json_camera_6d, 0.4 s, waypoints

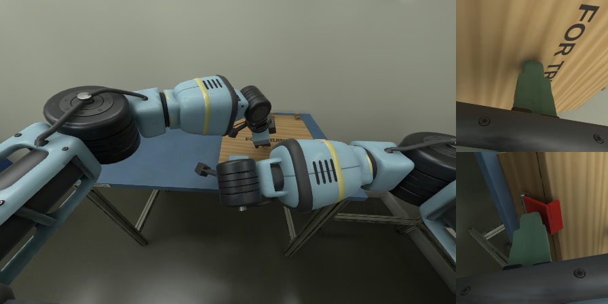R 31 80 463, 7 14 99, 5 -99 14, 0. L 135 -34 557, 35 40 84, 1 -90 43, 0. Base. Head 5 42. Camera 448, 0 -74 -67
{"right": {"position": [0.031, 0.080, 0.463], "rotation": [-0.997, -0.042, 0.072, 0.051, -0.989, 0.137], "gripper": 0.000}, "left": {"position": [0.135, -0.034, 0.557], "rotation": [-0.936, 0.143, 0.321, 0.009, -0.903, 0.429], "gripper": 0.000}, "base": [0.000, 0.000, 0.000], "head": [0.086, 0.732]}

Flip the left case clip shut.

{"right": {"position": [0.032, 0.072, 0.469], "rotation": [-0.997, -0.042, 0.071, 0.051, -0.989, 0.136], "gripper": 0.000}, "left": {"position": [0.135, -0.030, 0.561], "rotation": [-0.938, 0.141, 0.317, 0.012, -0.901, 0.434], "gripper": 0.000}, "base": [0.000, 0.000, 0.000], "head": [0.084, 0.732]}
